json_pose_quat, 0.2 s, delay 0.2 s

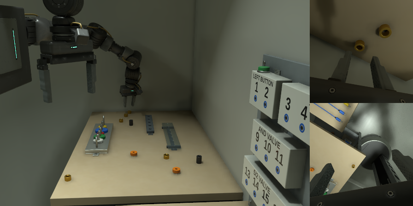R 419 -222 356, 0 0 -100, -59 -80 0, 110. L 414 732 58, -16 29 -94, -88 -47 0, 37. Base. Camera 654 -881 517, -5 96 -27, 100 6 0
{"right": {"position": [0.419, -0.222, 0.356], "rotation": [0.001, 0.950, -0.313, -0.001], "gripper": 0.110}, "left": {"position": [0.414, 0.732, 0.058], "rotation": [0.085, -0.846, 0.506, 0.145], "gripper": 0.037}, "base": [0.000, 0.000, 0.000]}

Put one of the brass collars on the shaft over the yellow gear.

{"right": {"position": [0.419, -0.223, 0.356]}, "left": {"position": [0.417, 0.741, 0.041], "rotation": [0.096, -0.820, 0.545, 0.146]}}
